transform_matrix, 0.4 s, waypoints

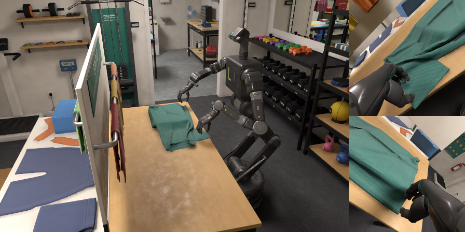R 366 -331 863, 0 0 -100, 100 4 0, 30, tips 15 25 124, 21 70 126, 4 69 126, -13 70 122, -27 72 109. L 347 195 848, 0 0 -100, -100 7 0, 35, tips 15 -21 124, 21 -72 125, 4 -72 125, -13 -72 122, -27 -75 110. Base. Camera 870 1871 1837, -17 -88 -44, -98 20 -3
right matrix: -0.041 0.999 0.004 0.366 0.999 0.041 0.002 -0.331 0.002 0.004 -1.000 0.863; gripper: 0.030; thumb: 0.015 0.025 0.124; index: 0.021 0.070 0.126; middle: 0.004 0.069 0.126; ring: -0.013 0.070 0.122; little: -0.027 0.072 0.109
left matrix: -0.066 -0.998 0.004 0.347 -0.998 0.066 0.002 0.195 -0.003 -0.004 -1.000 0.848; gripper: 0.035; thumb: 0.015 -0.021 0.124; index: 0.021 -0.072 0.125; middle: 0.004 -0.072 0.125; ring: -0.013 -0.072 0.122; little: -0.027 -0.075 0.110
base: 0.000 0.000 0.000

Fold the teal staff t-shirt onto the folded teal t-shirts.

right matrix: -0.041 0.999 0.004 0.363 0.999 0.041 0.002 -0.328 0.002 0.004 -1.000 0.832; thumb: 0.015 0.024 0.124
left matrix: -0.066 -0.998 0.004 0.342 -0.998 0.066 0.003 0.194 -0.003 -0.004 -1.000 0.828; gripper: 0.036; index: 0.021 -0.071 0.125; ring: -0.012 -0.072 0.122; little: -0.028 -0.074 0.109
